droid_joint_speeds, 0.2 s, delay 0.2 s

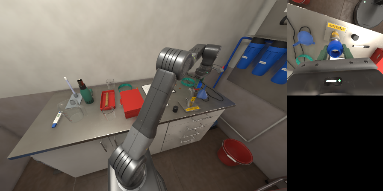R joints 56 46 40 0 94 -75, 362 -567 227, 0 0 -100, -33 95 0, 47. Torso joints 459. Base. Camera -87 -27 610, 74 -21 -64, -28 -96 0

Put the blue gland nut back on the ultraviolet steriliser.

[0.00, 0.02, 0.02, 0.00, -0.04, 0.00, 0.66, 0.000, 0.000, 0.000, 0.00]
